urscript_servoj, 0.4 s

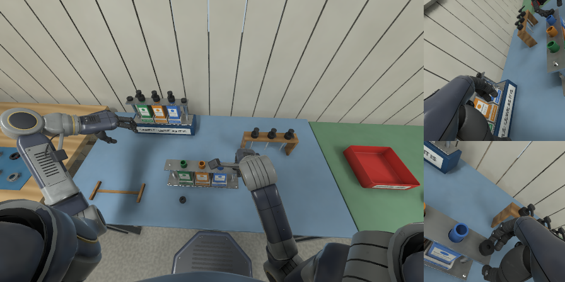R joints -53 6 20 127 -24 -100 27, 379 -83 138, 0 0 -100, 100 -10 0, 34, tips 15 24 124, 25 75 126, 7 71 125, -10 40 66, -22 39 60. L joints 62 38 -22 97 73 -105 -64, 451 349 226, 32 -11 -94, -51 81 -27, 71, tips 15 -4 124, 24 -89 126, 6 -90 126, -10 -41 66, -22 -39 60. Torso joints 609. Base. Camera 108 7 662, 60 3 -80, 5 -100 0
servoj([-0.9258, 0.1040, 0.3577, 2.2120, -0.4170, -1.7453, 0.4667]) # right
rq_move(165) # right
set_thumb([0.015, 0.024, 0.124]) # right
set_index([0.025, 0.075, 0.126]) # right
set_middle([0.007, 0.071, 0.125]) # right
set_ring([-0.010, 0.040, 0.066]) # right
set_little([-0.022, 0.039, 0.060]) # right
servoj([1.0892, 0.6589, -0.3900, 1.7011, 1.2749, -1.8322, -1.1184]) # left
rq_move(67) # left
set_thumb([0.015, -0.004, 0.124]) # left
set_index([0.024, -0.089, 0.126]) # left
set_middle([0.006, -0.090, 0.126]) # left
set_ring([-0.010, -0.041, 0.066]) # left
set_little([-0.022, -0.039, 0.060]) # left
set_torso([0.609])
set_base([0.000, 0.000, 0.0000])

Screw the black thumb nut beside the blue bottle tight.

servoj([-0.9140, 0.2160, 0.3431, 2.0882, -0.4539, -1.7287, 0.4576]) # right
rq_move(177) # right
set_index([0.024, 0.069, 0.125]) # right
set_middle([0.006, 0.069, 0.125]) # right
set_ring([-0.010, 0.041, 0.066]) # right
servoj([1.0893, 0.6601, -0.3898, 1.6962, 1.2749, -1.8316, -1.1214]) # left
set_thumb([0.014, -0.004, 0.124]) # left
set_index([0.024, -0.090, 0.126]) # left
set_middle([0.006, -0.090, 0.125]) # left
set_little([-0.021, -0.039, 0.059]) # left
set_base([0.000, 0.000, -0.0007])
